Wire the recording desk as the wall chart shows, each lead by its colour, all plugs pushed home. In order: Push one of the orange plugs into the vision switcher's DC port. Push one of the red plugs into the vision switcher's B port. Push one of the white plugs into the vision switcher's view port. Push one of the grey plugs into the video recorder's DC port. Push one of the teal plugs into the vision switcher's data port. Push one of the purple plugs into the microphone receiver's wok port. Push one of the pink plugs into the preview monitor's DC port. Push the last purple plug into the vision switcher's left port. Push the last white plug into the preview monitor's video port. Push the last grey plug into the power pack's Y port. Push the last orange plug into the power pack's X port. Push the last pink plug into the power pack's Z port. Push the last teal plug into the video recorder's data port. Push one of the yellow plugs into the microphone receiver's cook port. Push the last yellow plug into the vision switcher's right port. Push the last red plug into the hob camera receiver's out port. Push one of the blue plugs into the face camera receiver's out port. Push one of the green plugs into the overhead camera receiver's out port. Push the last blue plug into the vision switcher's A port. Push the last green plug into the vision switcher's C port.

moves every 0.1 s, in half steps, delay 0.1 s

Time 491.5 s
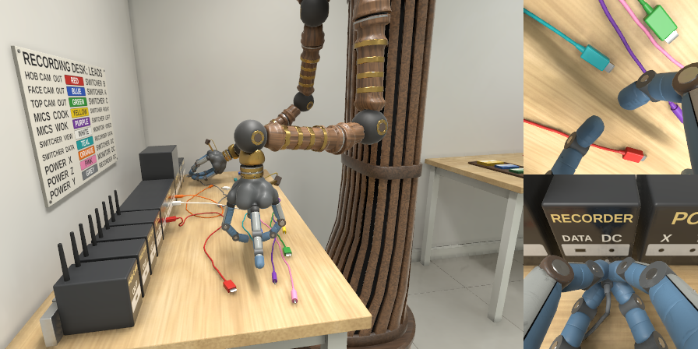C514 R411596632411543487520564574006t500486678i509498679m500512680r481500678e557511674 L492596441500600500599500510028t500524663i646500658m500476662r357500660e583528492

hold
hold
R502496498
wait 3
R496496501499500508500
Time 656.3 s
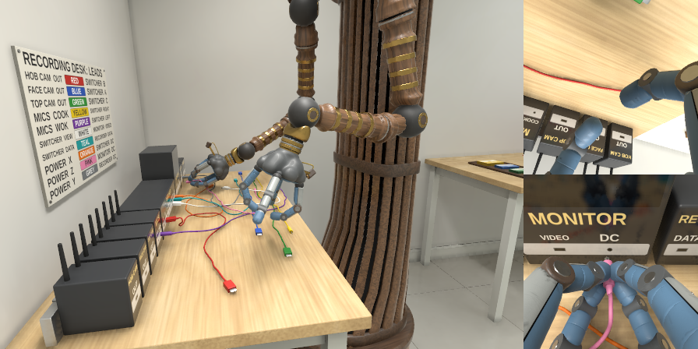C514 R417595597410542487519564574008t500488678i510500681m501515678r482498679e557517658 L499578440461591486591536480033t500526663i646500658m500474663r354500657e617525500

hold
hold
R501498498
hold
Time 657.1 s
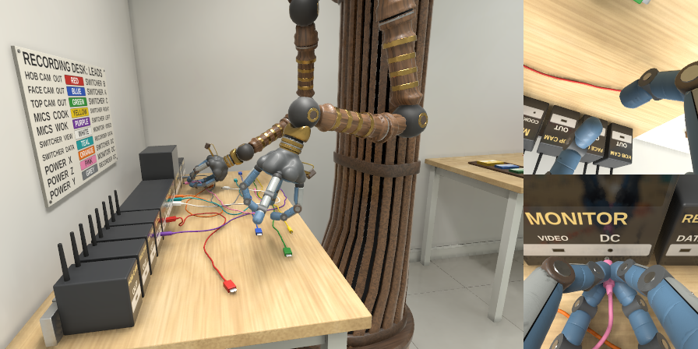C514 R417596597410543487520564574008t500488678i510500681m501515678r482498679e556517657 L499578440461591486591536480033t500526663i646500658m500474663r354500657e617525500

hold
R492504499498506510500e500512472
R484510498499514519500e495522451
R487508495499512515500t500507496i484499491m499489494r513502493
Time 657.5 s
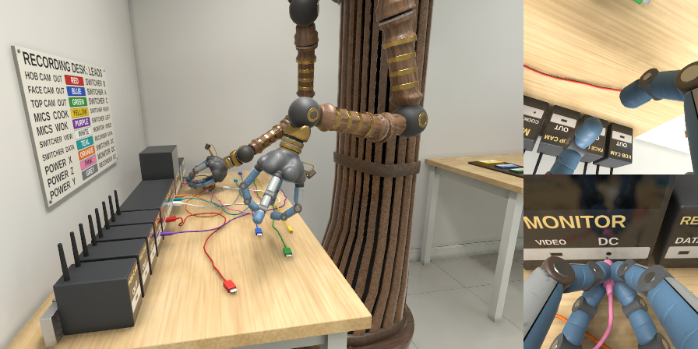C514 R415596597408538490519565573008t500488678i510500681m501515678r482498679e556518655 L499578440461591486591536480033t500526663i646500658m500474663r354500657e617525500

R495502496500504506500t500506496i485499491m499490494
Rt500506497m499490495r512502494
hold
R504498501
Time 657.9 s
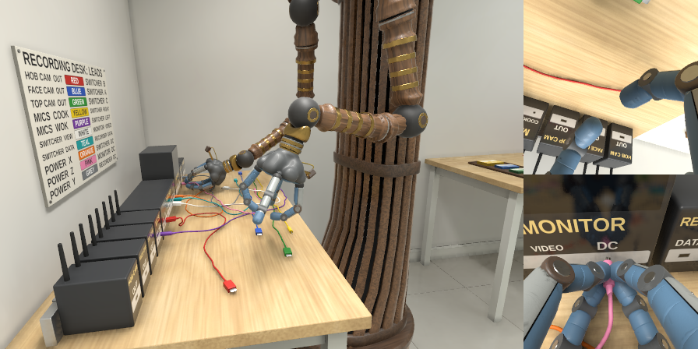C514 R413597597406534493518566573007t500488678i510500681m501515678r482498679e555520650 L499578440461591486591536480033t500526663i646500658m500474663r354500657e617525500

hold
hold
R504500501
hold
R504498501
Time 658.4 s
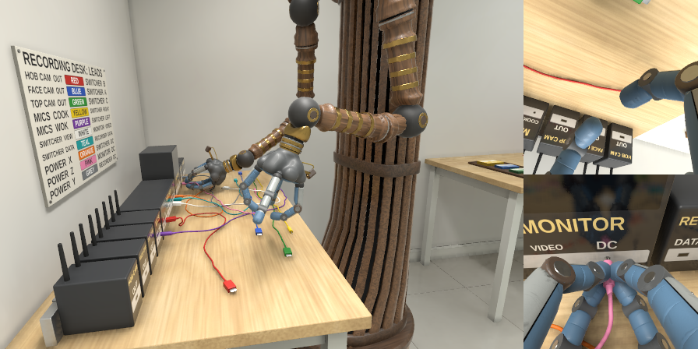C514 R414597597406534493518566573007t500488678i510500681m501515679r482499679e555520650 L499578440461591486591536480033t500526663i646500658m500474663r354500657e617525500

hold
hold
R501500498500502500500
R499502497500504500500
R496504499500504500500
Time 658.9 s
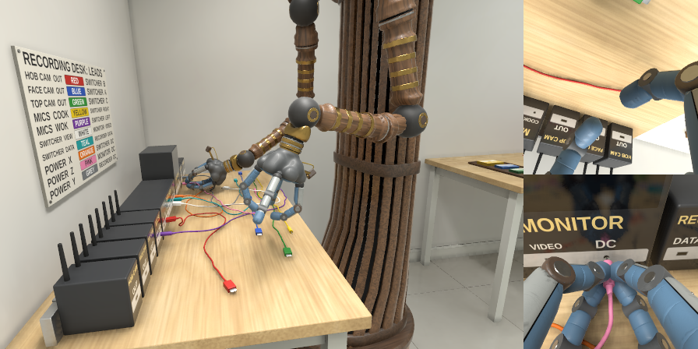C514 R414597597406534493519566572007t500488678i510500681m501515679r482499679e556520650 L499578440461591486591536480033t500526663i646500658m500474663r354500657e617525500

R496504499
R496502499t500506496i486500492
R496500499
R497500501501500498500
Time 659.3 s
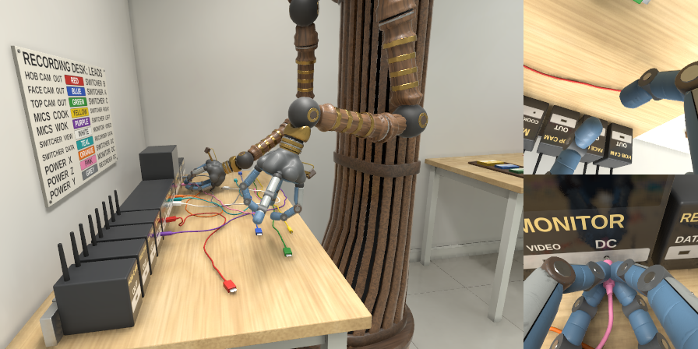C514 R413598597406534495520566572007t500488678i510500681m501515679r482499679e555521648 L499578440461591486591536480033t500526663i646500658m500474663r354500657e617525500

R498498499501500496500
hold
R500498500
hold
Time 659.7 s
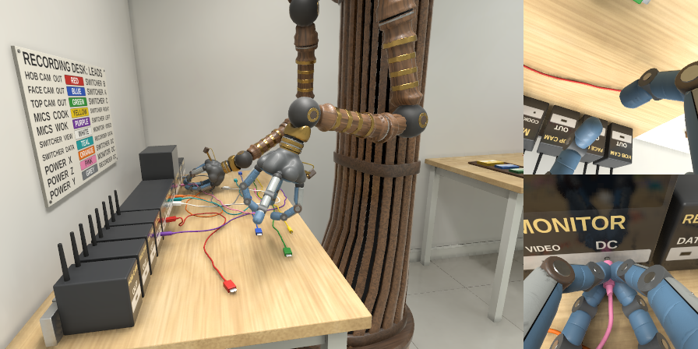C514 R412598597407536495521565573007t500488677i510500681m501515679r482499679e555521648 L499578440461591486591536480033t500526663i646500658m500474663r354500657e617525500

hold
R497498501t500507496i484500490m500488493r514502492
R494496500t500509495i480500488m500484491r518502490
R492496499t500511494i478500486m499482489r521501489
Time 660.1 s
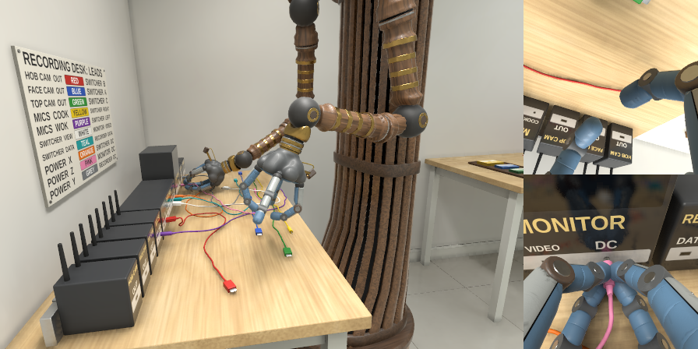C514 R412598597407536495521565573007t500489677i509500680m501515678r482499679e554521647 L499578440461591486591536480033t500526663i646500658m500474663r354500657e617525500

R492498499t500512492i476500484m499479487r523501487
R490500498t500513491i473500482m499477485r525501485
R488500498t500513492
R488498498
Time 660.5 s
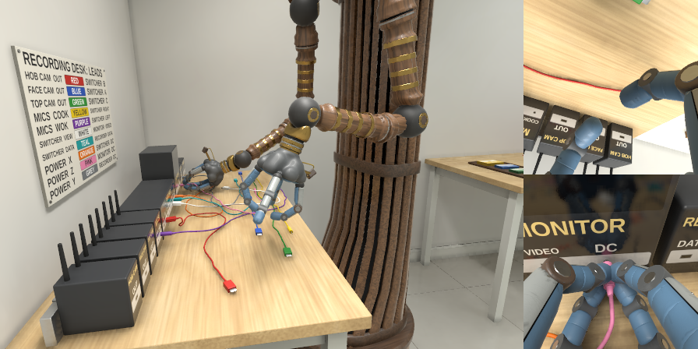C514 R411598597407536495521565573005t500490676i509501680m501515678r482499679e554522647 L499578440461591486591536480033t500526663i646500658m500474663r354500657e617525500

R485498499i474499483m499478486
hold
hold
hold
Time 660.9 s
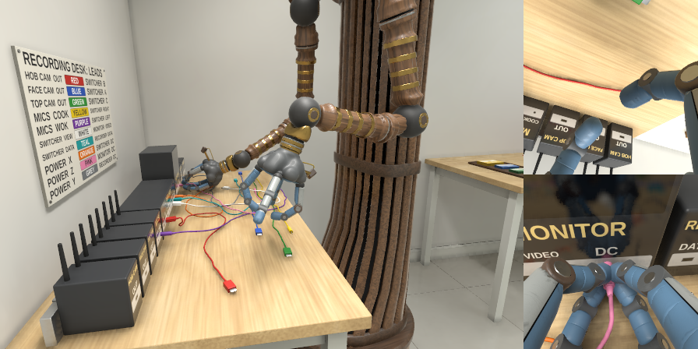C514 R410598596407536495521565573005t500490677i509500680m501514678r482499679e553522646 L499578440461591486591536480033t500526663i646500658m500474663r354500657e617525500

hold
R500498500
R506498500t500509494i478500486m499481489r521501488
Rt500508495i481500488m499484491r518502490
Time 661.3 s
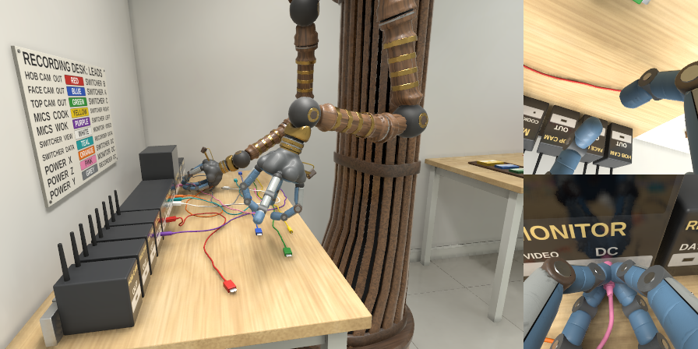C514 R410598596407536495521565573005t500490677i509500680m501514678r482499679e553522646 L499578440461591486591536480033t500526663i646500658m500474663r354500657e617525500

Rt500504497i488500493m499491495r511501494
Rt500502499i496500498m500497498r504501498
Rt500500499i500500499m500500499r500500499
Rt500499500i501500500m500501500r499500500
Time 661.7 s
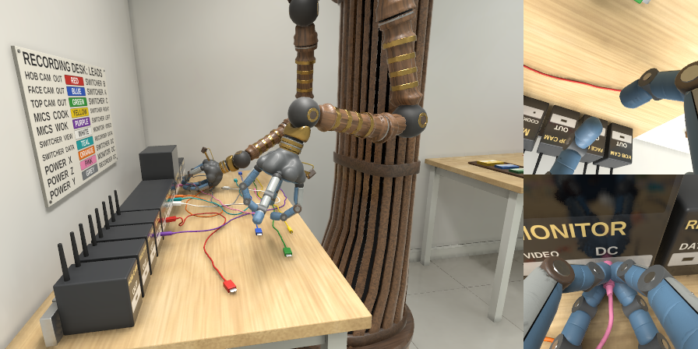C514 R410598596407536495521565573007t500489677i509500680m501515679r481499679e554522646 L499578440461591486591536480033t500526663i646500658m500474663r354500657e617525500

Rt500499500i501500500m500501500r499500500
Rt500498500i502500500m500502500r498500500
R502498501t500494500i507500499m499505499r495500499
R504496501t500490501i513500498m499508500r493501499
R506494500m499506501r496501500
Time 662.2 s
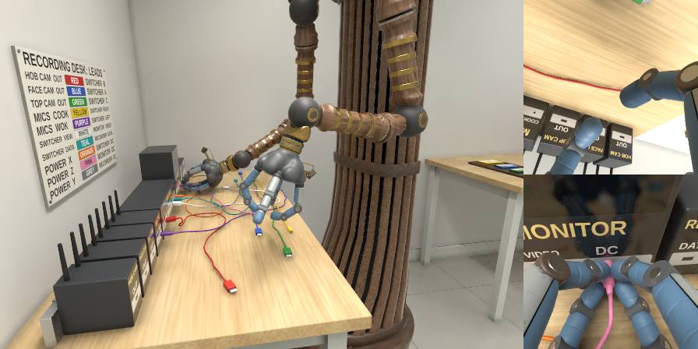C514 R410598596407536495521565573020t500482677i516500679m501521678r476499678e554522647 L499578440461591486591536480033t500526663i646500658m500474663r354500657e617525500

R513492500i507500500m499502501r500501500
R518488503
R524484505t500500501
R526482503
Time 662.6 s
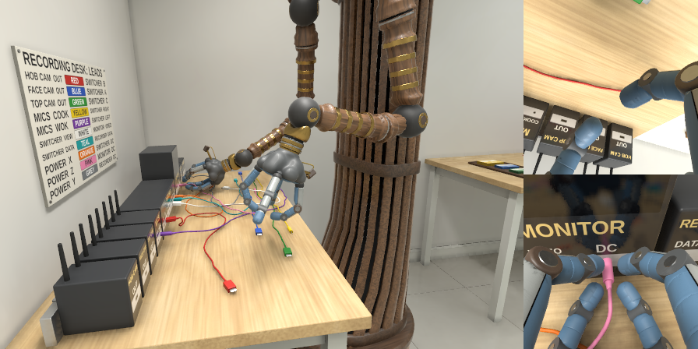C514 R413596597407536495521565573027t500477678i523500679m500523679r476500679e555521649 L499578440461591486591536480033t500526663i646500658m500474663r354500657e617525500

R518488503
Rr501500500
hold
hold
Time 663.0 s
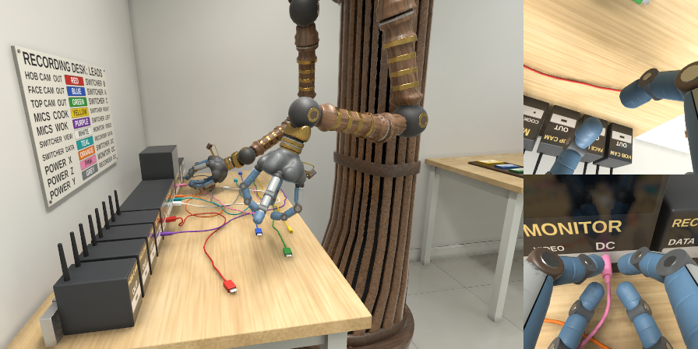C514 R416594597407536495521565573026t500477679i523500679m500523679r476500679e557519652 L499578440461591486591536480033t500526663i646500658m500474663r354500657e617525500

hold
hold
R516488504501500496500
R530474505501500492500
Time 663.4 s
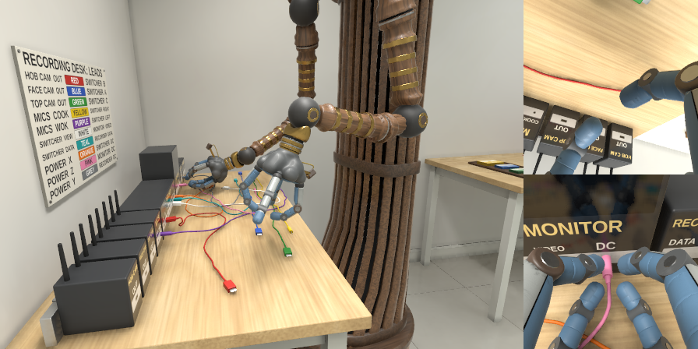C514 R416594597407536495522565573026t500477679i523500679m500523679r477500678e557519652 L499578440461591486591536480033t500526663i646500658m500474663r354500657e617525500

R547462507500500487500
R559454509501500485500
R567446510503500482500
R567444510503500480500
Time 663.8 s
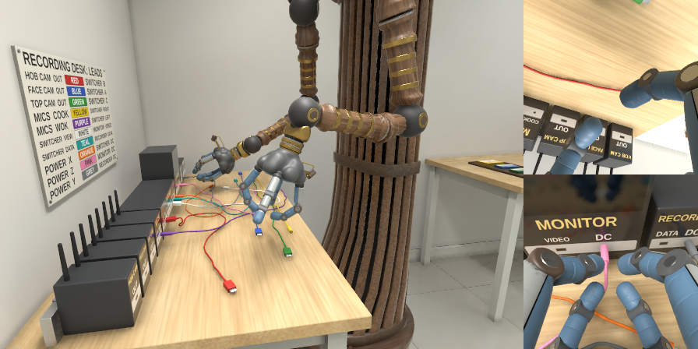C514 R427586599411545496528562573026t500477679i523500679m500523679r477500678e562514662 L499578440461591486591536480033t500526663i646500658m500474663r354500657e617525500

R551452506503500486500
R531464503503500492500
R515480501
hold
